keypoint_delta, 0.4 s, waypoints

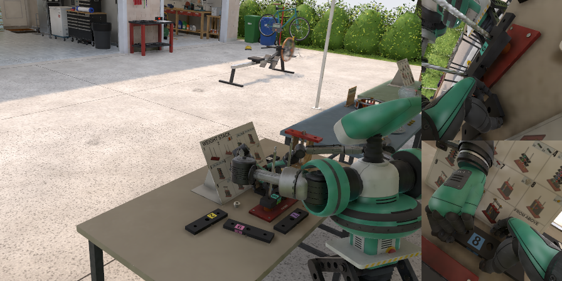R 338 885 1699, -14 97 -18, -85 -3 53, 69, tips 15 5 125, 21 89 126, 4 89 126, -12 90 121, -27 88 110. L 289 892 1626, 18 95 25, -79 0 61, 33, tips 14 -11 125, 14 -75 125, 6 -44 65, -10 -41 58, -21 -40 53. Base. Camera 907, 2 37 93, 100 -5 0

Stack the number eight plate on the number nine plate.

R500500500504500498496500502t500500500i500500500m500500500r500500500l499504499 L502468504512500491488500509t504460490i506537486m500499497r500500499l500499499 B500500500
